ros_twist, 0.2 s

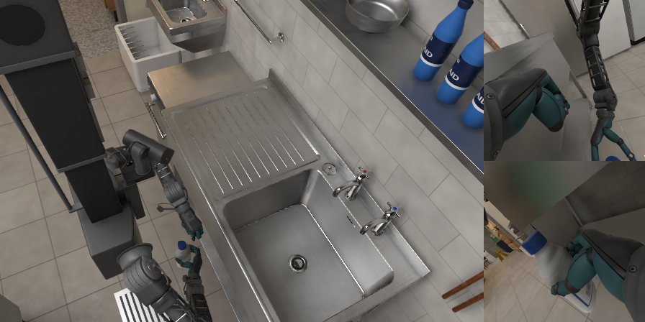R 249 -45 495, -32 88 -35, 94 34 1, 72, tips 15 4 124, 20 91 125, 3 91 125, -13 86 121. L 284 -96 736, 1 -30 -95, -25 92 -29, 0, tips 21 -44 80, 17 -48 125, 6 -44 75, -10 -40 66. Camera 51 -757 2288, 32 49 -81, 89 -46 7

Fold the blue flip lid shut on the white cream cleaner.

right_twist: {linear: {x: 0.041, y: -0.013, z: -0.025}, angular: {x: 0.03, y: 0.02, z: -0.13}}
right_gripper: {position: 0.057}
right_thumb: {thumb_x: 0.000, thumb_y: 0.000, thumb_z: 0.000}
right_index: {index_x: 0.000, index_y: 0.000, index_z: 0.000}
right_middle: {middle_x: 0.000, middle_y: 0.000, middle_z: 0.000}
right_ring: {ring_x: 0.000, ring_y: 0.000, ring_z: 0.000}
left_twist: {linear: {x: 0.000, y: 0.000, z: 0.000}, angular: {x: 0.00, y: 0.00, z: 0.00}}
left_gripper: {position: 0.000}
left_thumb: {thumb_x: 0.000, thumb_y: 0.000, thumb_z: 0.000}
left_index: {index_x: 0.000, index_y: 0.000, index_z: 0.000}
left_middle: {middle_x: 0.000, middle_y: 0.000, middle_z: 0.000}
left_ring: {ring_x: 0.000, ring_y: 0.000, ring_z: 0.000}
